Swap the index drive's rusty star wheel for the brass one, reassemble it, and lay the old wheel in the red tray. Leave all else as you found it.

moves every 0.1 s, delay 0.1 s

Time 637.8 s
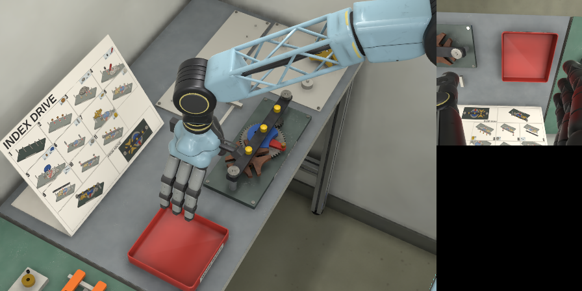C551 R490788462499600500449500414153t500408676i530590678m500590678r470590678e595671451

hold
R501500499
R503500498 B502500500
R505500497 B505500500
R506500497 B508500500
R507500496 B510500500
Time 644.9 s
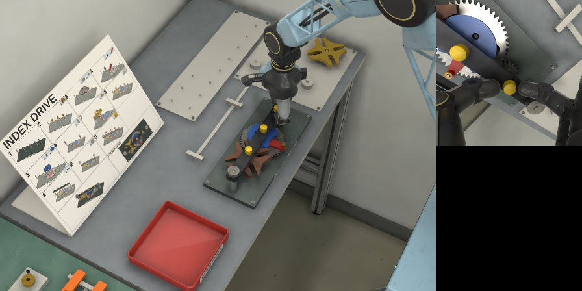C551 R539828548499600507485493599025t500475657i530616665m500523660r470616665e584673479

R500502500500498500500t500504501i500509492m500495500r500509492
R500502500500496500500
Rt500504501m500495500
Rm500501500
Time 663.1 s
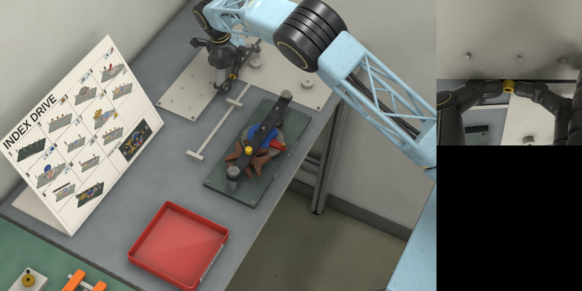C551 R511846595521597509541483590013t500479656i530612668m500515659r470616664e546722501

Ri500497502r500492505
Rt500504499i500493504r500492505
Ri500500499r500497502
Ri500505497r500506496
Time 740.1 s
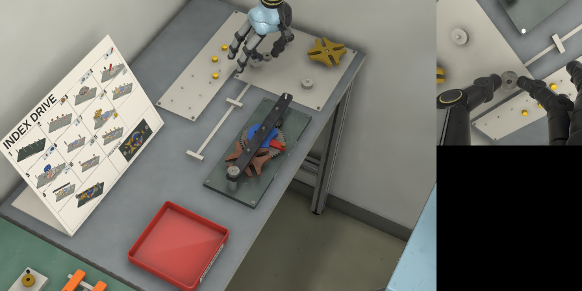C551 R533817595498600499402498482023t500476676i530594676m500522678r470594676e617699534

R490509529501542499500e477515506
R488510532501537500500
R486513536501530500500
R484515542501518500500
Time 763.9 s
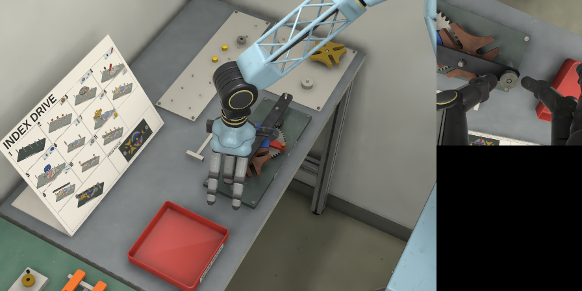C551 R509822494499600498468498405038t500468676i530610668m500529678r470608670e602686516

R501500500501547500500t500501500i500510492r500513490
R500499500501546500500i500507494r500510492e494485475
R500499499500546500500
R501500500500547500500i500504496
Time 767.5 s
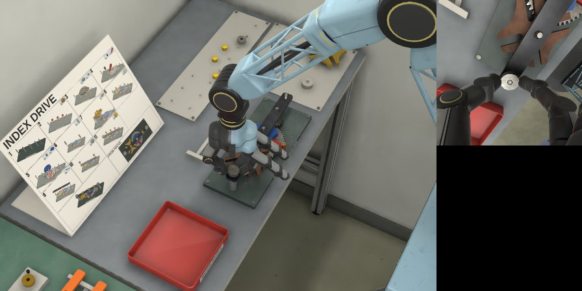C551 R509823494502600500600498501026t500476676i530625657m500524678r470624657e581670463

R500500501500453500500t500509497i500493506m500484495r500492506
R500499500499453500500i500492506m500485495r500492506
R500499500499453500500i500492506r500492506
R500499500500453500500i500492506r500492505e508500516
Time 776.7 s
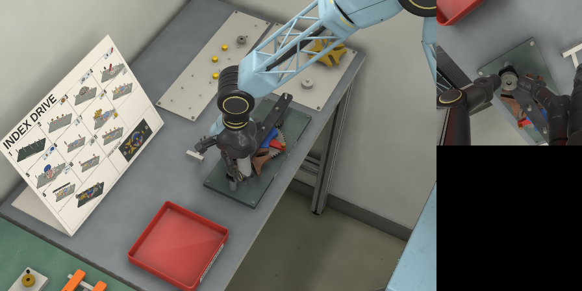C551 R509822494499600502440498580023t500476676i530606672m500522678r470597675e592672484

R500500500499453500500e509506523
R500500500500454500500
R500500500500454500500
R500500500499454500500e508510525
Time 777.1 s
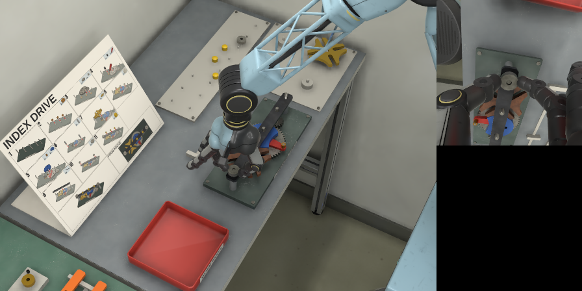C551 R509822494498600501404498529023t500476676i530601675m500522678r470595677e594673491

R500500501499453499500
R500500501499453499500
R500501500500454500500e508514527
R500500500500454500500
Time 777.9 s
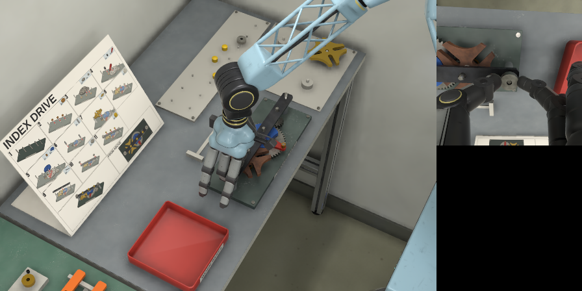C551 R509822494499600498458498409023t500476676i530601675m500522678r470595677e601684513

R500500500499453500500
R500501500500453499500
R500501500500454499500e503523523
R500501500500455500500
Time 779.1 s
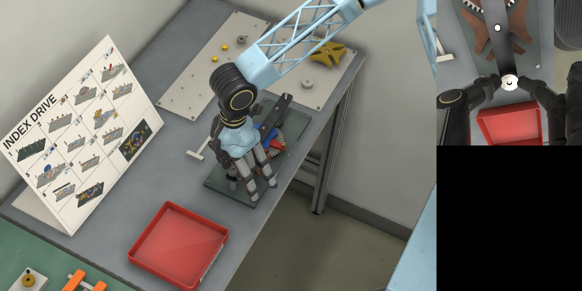C551 R509822494501600499572498430023t500476675i530601675m500522678r470595677e605702532

R500498500500511500500t500500499i500499500m500501500
R500497500500519500500t500499500
R500498500501531500500t500499500i500498501
R500498500501542500500t500499500m500501500e498480481
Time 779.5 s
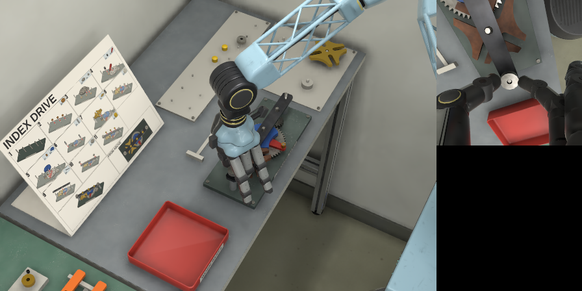C551 R509821494501600498553498415026t500475676i530597677m500524678r470595677e605699531

R500498499500546500500t500497500i500510494m500502500r500507497
R501499500500547500500t500495500i500513492m500504500r500512493
R501499500500547500500t500495500i500519488r500517490
R500499499501547500500t500497500i500515490r500519487e495480475
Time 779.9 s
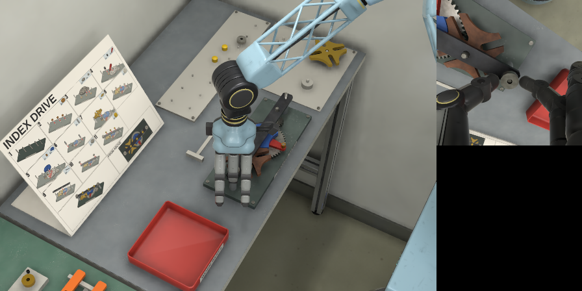C551 R509821494500600498477498403034t500470676i530605672m500528678r470606671e603687518

R500500501501547500500i500517487r500515489
R500500501500547501500i500511491r500511491
R500499499500547501500i500506495r500507494
R501499499501546500500i500505496
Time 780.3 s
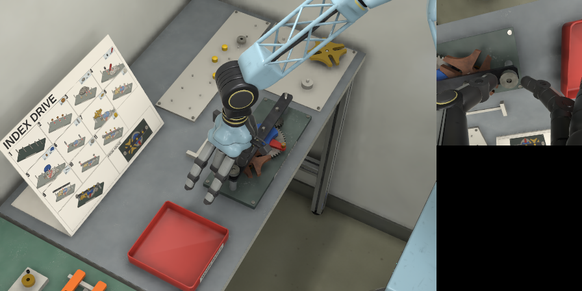C551 R509821494498600499418498442036t500469676i530617664m500529678r470622659e600680506

R501500500501546500500r500503498e493488476
R500500500500547500500i500505496
R500499501500547500500i500505495
R499499500500546500500
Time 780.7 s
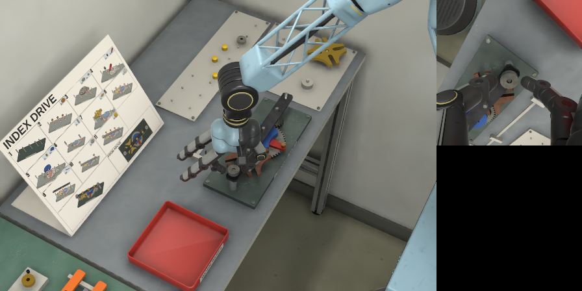C551 R509821494498600500401498510036t500469676i530621660m500529678r470625657e596675495

R500499499501546500500i500504496
R501500500501547500500i500503497
R500499499501547500500i500503497e494495481
R500500499500547500500
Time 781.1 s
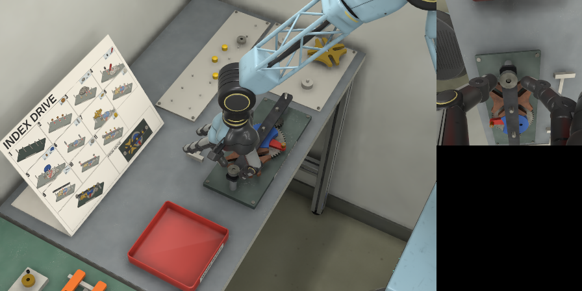C551 R509821494499600502432498573036t500469676i530620661m500529678r470625657e593672486

R500500500500546500500i500503497
R500499500501546500500i500503497
R500499500501547500500i500506494
R500500500501547500500i500507494
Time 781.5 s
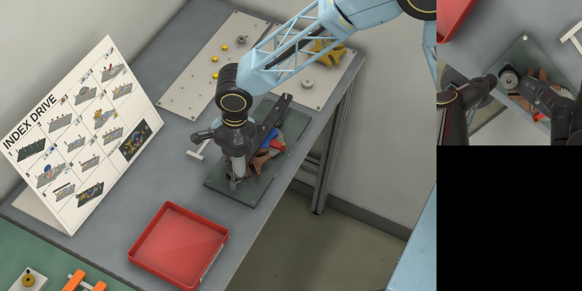C551 R509821494500600502488498599036t500469676i530618663m500529678r470625657e590670480

R500500500501546500500e493498486
R500500499501546500500i500504497
R500500500501547500500i500503497
R499500500501547500500i500501499
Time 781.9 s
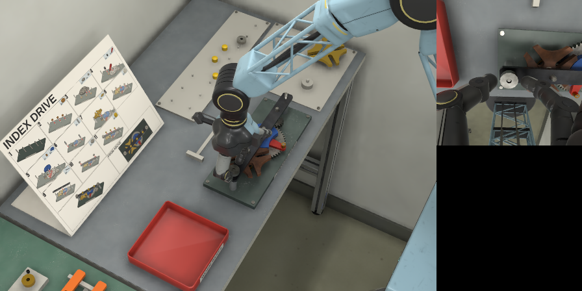C551 R509821494501600502557498582036t500469676i530623658m500529678r470625657e587670473

R499500500500546500500
R500500501500546500500e495500490
R500501501501547500500
R500502500501542500500
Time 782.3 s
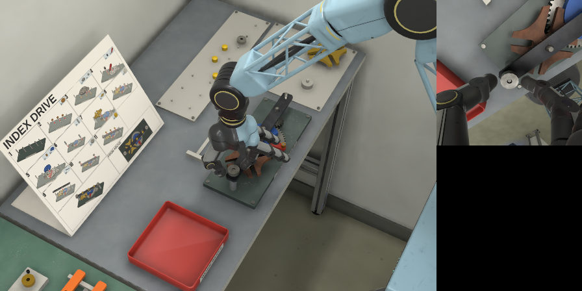C551 R509821494502600500597498524036t500469676i530625657m500529678r470625657e584669467

R500501499500524500500
R500500500500508500500
hold
hold
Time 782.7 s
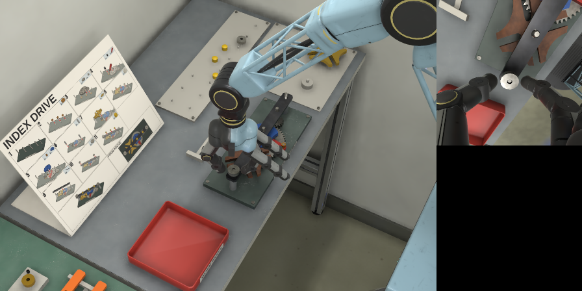C551 R509821494502600500600498492036t500469676i530625657m500529678r470625657e583670464

R500501500t500502500m500497500
R501502500t500505500m500494500
hold
R500501500t500505500m500494500
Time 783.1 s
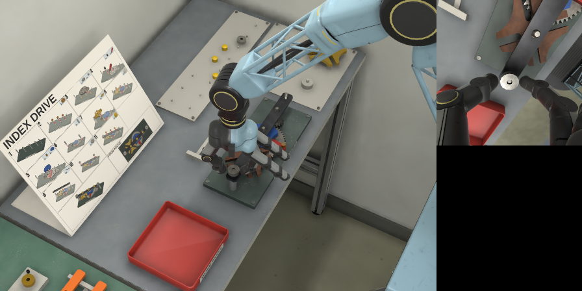C551 R509822494502600500600498493030t500472676i530625657m500525678r470625657e582670464

Rt500505500m500494500
R500500500500496500500t500505500m500499499
R500500500500479500500t500501499m500495498
R500500500500461500500t500504498i500497503m500489496r500496504e505500513
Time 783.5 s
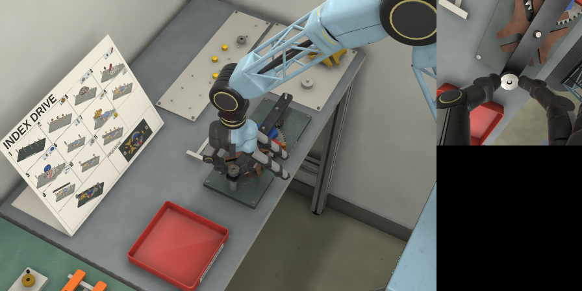C551 R509822494502600500600498500025t500475676i530625657m500523679r470625657e582670464

R500500501500453500500t500508497i500493506m500483494r500493506
R500499501499453500500t500509497i500493506m500483494r500493506
R500499500499453500500i500492506r500492506
R500500500500453500500i500492506r500492506
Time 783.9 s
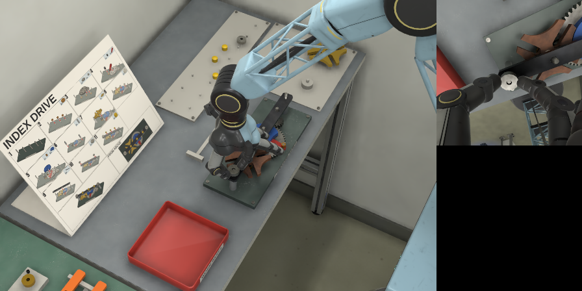C551 R509822494502600501577498564023t500476675i530618663m500522678r470618662e585670469

R500499500500454500500i500492506r500492506e508501516
R500499500499454500500i500492505r500492505
R500500500499454500500i500492505r500492505
R500500500499454500500i500494504r500493504
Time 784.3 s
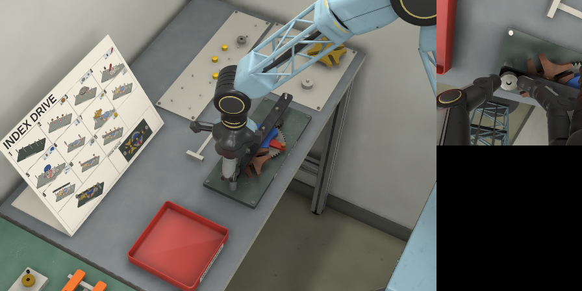C551 R509822494501600502516498599023t500475676i530608670m500521678r470608670e588670476

R500500500499453500500i500493504r500492504
R500500500499453500500e509504519
R500500500499454500500i500498501m500485495r500494503
R500500500499454500500i500498501r500494503
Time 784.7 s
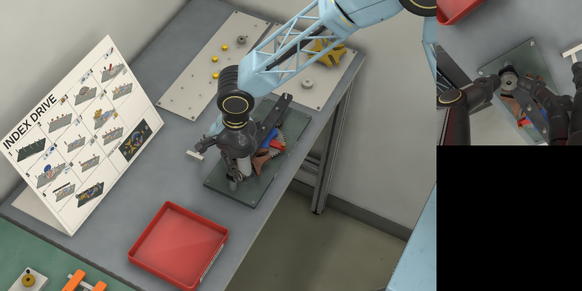C551 R509822494499600502447498585023t500476675i530601674m500521678r470600674e591671483

R500500500500454500500e508505521
R500500500500453500500
R500500501499453500500
R500500500499454500500i500498501
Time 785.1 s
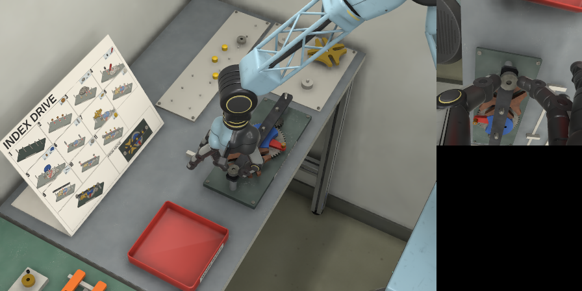C551 R509822494498600501402498520023t500476675i530600675m500521678r470595676e596674494

R500500500499454500500e508511526
R500500500499454499500
R500500501500454499500
R500500500500453500500e508515527
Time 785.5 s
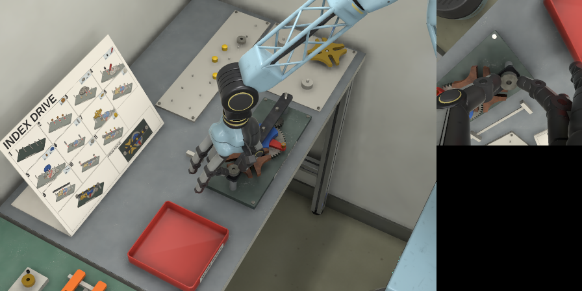C551 R509822494499600499413498452023t500476675i530598675m500521678r470595676e599679505

R500500500499453500500
R500501501499454500500
R500501500500454500500
R500500500500454500500e506521527
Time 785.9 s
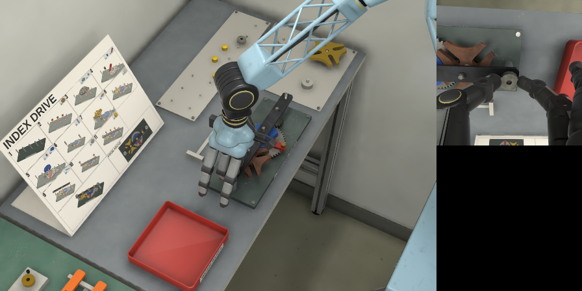C551 R509822494499600498466498406023t500476675i530598675m500521678r470595676e602686516

R500500500499454499500
R500500500499453499500
R500500500500454500500
R500500500500455500500e503522522
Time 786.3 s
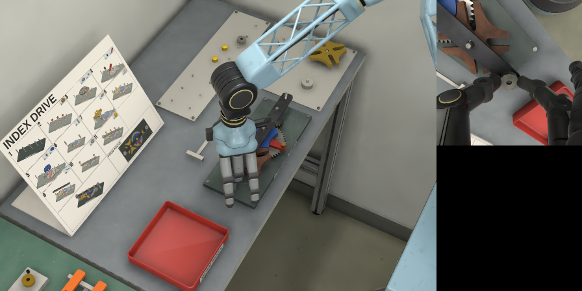C551 R509822494501600498528498404023t500476675i530598675m500521678r470595676e604694525

R500500500500456500500
R499501500500471500500
R500500500500489500500
hold
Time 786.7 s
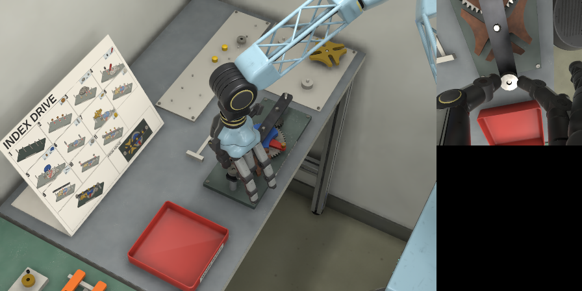C551 R509822494501600499572498431023t500476675i530598675m500521678r470595676e605702533

hold
R500492500
R500484502500502500500
R501482511500511500500
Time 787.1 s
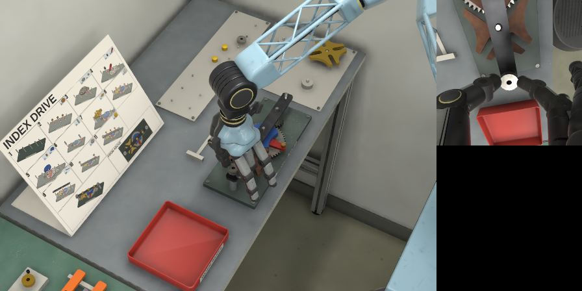C551 R509820494501600499572498431023t500476675i530598675m500522678r470595676e605702533

R501485521500522500500e512489495
R502492527500532500500e511489494
R502497530500539500500e508487491
R502500531500542500500e506486489
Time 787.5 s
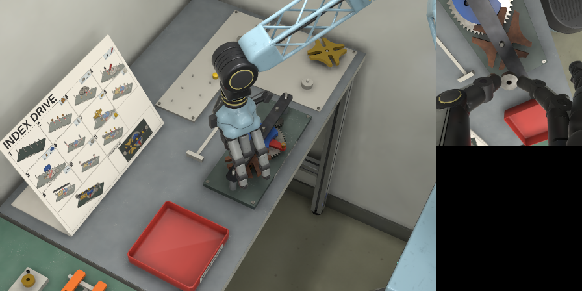C551 R510814505501600498533498406023t500476675i530598675m500521678r470595676e611695529

R502500532501543500500e504487488
R503500532501543500500
R503500531501543500500
R502500531501543500500
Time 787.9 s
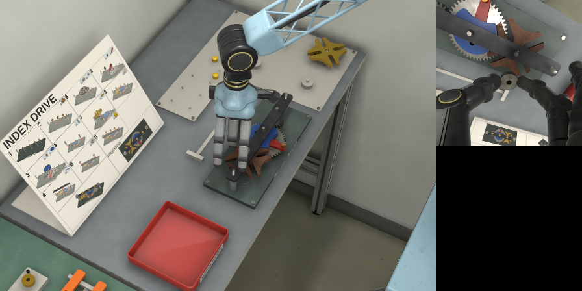C551 R511815518500600498476498403023t500476675i530598675m500521678r470595676e612691526

R502500531501542500500e498492491
R502500532501542500500
R503500532500543500500
R502500531501543500500
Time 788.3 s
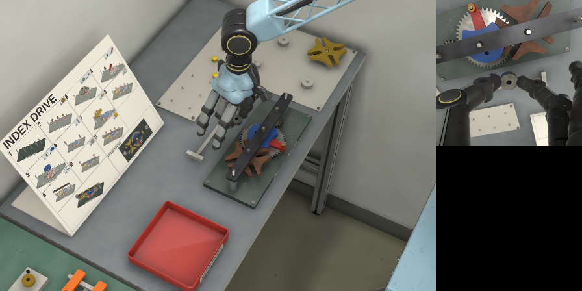C551 R511815532499600499422498438023t500476675i530598675m500521678r470595676e611687521

R501501531501542500500e493496493
R499501531501542500500e492499496
R497503531501543500500e488502497
R493505530501543500500
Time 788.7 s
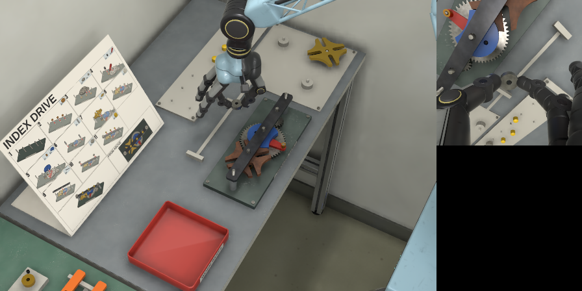C551 R511816547498600500400498507023t500476675i530598675m500521678r470595676e606686518

R489507530501540500500
R481512536501528500500
R474517542501514501500
R470521545501505501500
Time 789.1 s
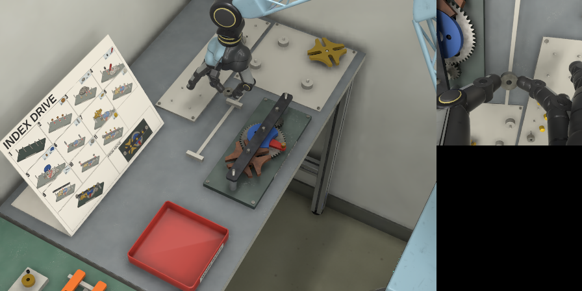C551 R503821563498600500413499549023t500476675i530598675m500521678r470595676e596694522

R470521544e475542525
R472520538501499500500e477541522
R478521532
R484522521
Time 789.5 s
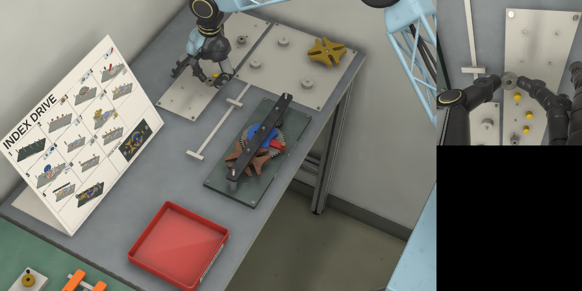C551 R492830580499600500413499550023t500476675i530598675m500521678r470595676e586712531

R491524511
R497520505
R499513501
R500506499
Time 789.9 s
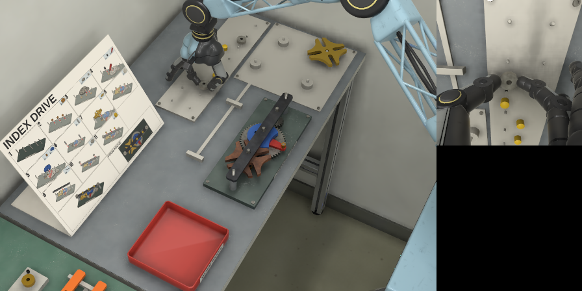C551 R489839583499600501413499550023t500476675i530598675m500521678r470595676e582719534

R500502499
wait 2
R500501500t500505499m500493498
Rt500501500m500499500
R500501500t500499500m500501500
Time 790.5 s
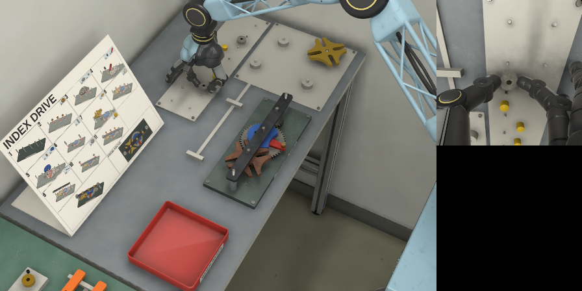C551 R489839583498600501413498549023t500476675i530598675m500522678r470595676e582719534

hold
Rt500498500m500501500
Rt500498500
Rt500494500i500502499m500505500r500502499
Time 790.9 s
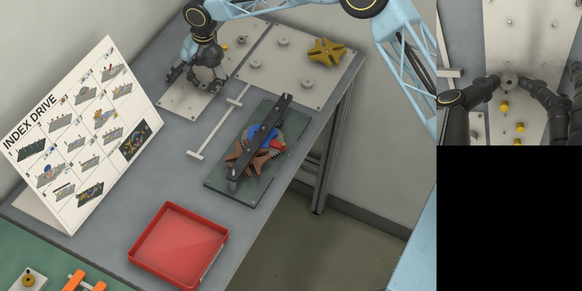C551 R489839583498600501413498549026t500474676i530598675m500523679r470595676e582719534

R500499500t500489500i500514492m500510499r500516492
R500489500t500487500i500516490m500513499r500520488
R500476500t500491500i500514490m500508499r500520487
R500469500t500498500i500512491m500502500r500511491
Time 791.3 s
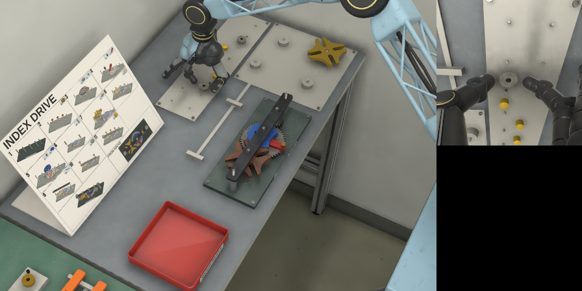C551 R489836583498600501413498549046t500464676i530611668m500533678r470611668e582718533

R500472500t500502500i500511491r500510492e507489497
R500483500i500509493r500509492
hold
Rm500499500r500505496
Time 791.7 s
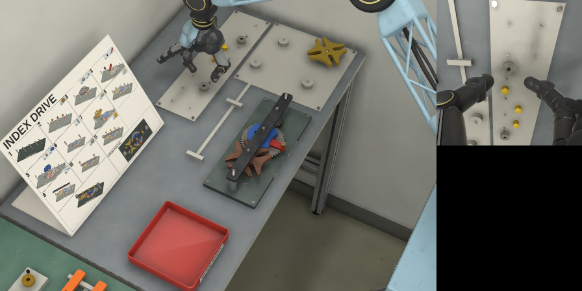C551 R489826583498600501413498549047t500464676i530624658m500534678r470619662e585713532

Rr500503497
Rr500504496
Rt500492503i500495504m500508503r500499500
Rt500473506i500486511m500527505r500493505
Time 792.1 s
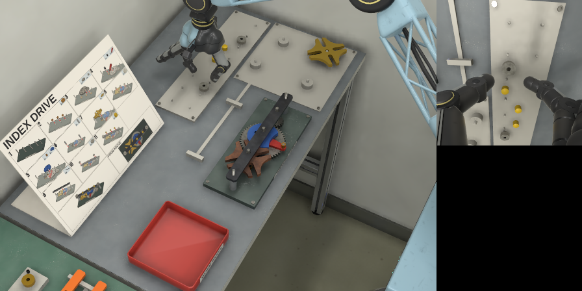C551 R489827583498600501413498549046t500464676i530625657m500533678r470618663e585713532

Rt500455503i500475516m500539503r500482511
Rt500452498i500473516m500547498r500478512
Ri500479511m500533495r500484507
Ri500489505r500494501
